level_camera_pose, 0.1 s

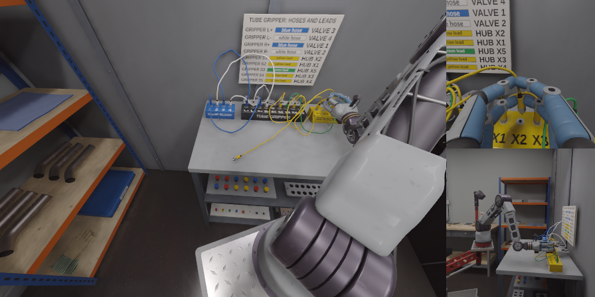R 540 371 678, 2 -4 100, 100 -3 -2, 0, tips 18 -13 146, 18 -2 143, -18 11 144, -18 -12 144. Camera 500, 0 74 68, 100 0 0
R635593419502496600600497498000t500500500i500500500m500500500r500500500

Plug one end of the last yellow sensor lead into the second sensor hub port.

R635594422506497600600499494000t500531481i500468474m500465477r500535477
